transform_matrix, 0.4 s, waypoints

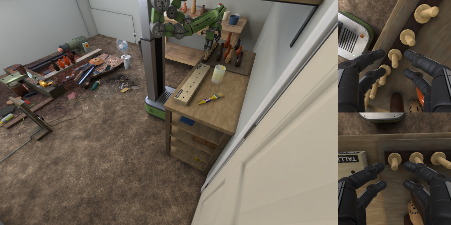R 400 103 936, 0 0 -100, 1 100 0, 31, tips 18 -24 146, 18 23 147, -18 23 147, -18 -23 147. L 391 360 928, 0 0 -100, 87 50 0, 30, tips 18 23 147, 18 -23 147, -18 -23 147, -18 23 146. Base. Camera 679 -1219 1514, -30 59 -75, 89 46 1
right matrix: -1.000 0.009 0.003 0.400 0.009 1.000 -0.005 0.103 -0.003 -0.005 -1.000 0.936; gripper: 0.031; thumb: 0.018 -0.024 0.146; index: 0.018 0.023 0.147; middle: -0.018 0.023 0.147; ring: -0.018 -0.023 0.147
left matrix: -0.496 0.868 -0.003 0.391 0.868 0.496 0.002 0.360 0.003 -0.002 -1.000 0.928; gripper: 0.030; thumb: 0.018 0.023 0.147; index: 0.018 -0.023 0.147; middle: -0.018 -0.023 0.147; ring: -0.018 0.023 0.146
base: 0.000 0.000 0.000

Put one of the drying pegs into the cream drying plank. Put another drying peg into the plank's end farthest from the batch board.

right matrix: -1.000 0.009 0.005 0.401 0.009 1.000 -0.002 0.103 -0.005 -0.002 -1.000 0.921; thumb: 0.018 -0.024 0.147; index: 0.018 0.024 0.147; middle: -0.018 0.024 0.147; ring: -0.018 -0.024 0.147
left matrix: -0.496 0.868 0.001 0.403 0.868 0.496 -0.001 0.343 -0.001 0.001 -1.000 0.922; gripper: 0.031; index: 0.018 -0.024 0.146; middle: -0.018 -0.024 0.146; ring: -0.018 0.024 0.146
